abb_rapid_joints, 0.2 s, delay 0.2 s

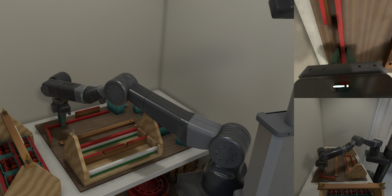R joints -46 84 12 -3 79 118, 671 518 25, 9 3 -100, -95 -30 -10, 24. Torso joints 455. Base. Camera -676 552 834, 85 -29 -45, -29 -95 5
MoveAbsJ [-45.6,83.7,12.0,-2.5,79.2,118.5], vmax, fine, tool0;
g_MoveTo 23.8;
Set_torso [455.1];
Set_base [0.0,0.0,0.0];

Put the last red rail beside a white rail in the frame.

MoveAbsJ [-45.7,83.2,13.3,-2.7,78.1,118.6], vmax, fine, tool0;
g_MoveTo 6.8;
